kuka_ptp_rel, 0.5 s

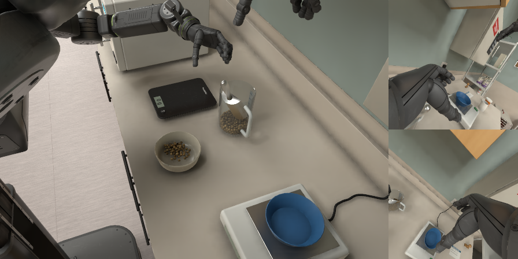R joints 152 39 -127 94 -71 69 -135, 533 -199 535, 0 0 -100, 100 0 0, 81, tips 13 -10 103, 18 89 104, 3 90 105, -11 90 102, -24 88 86. L joints 44 36 -40 92 114 -44 13, 547 38 312, -31 -90 -30, -91 37 -18, 66, tips -3 3 102, 18 -76 106, 3 -76 105, -10 -77 102, -23 -77 91. Torso joints 899. Camera 287 -555 737, 23 64 -73, 94 -34 -1

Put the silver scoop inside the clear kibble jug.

END
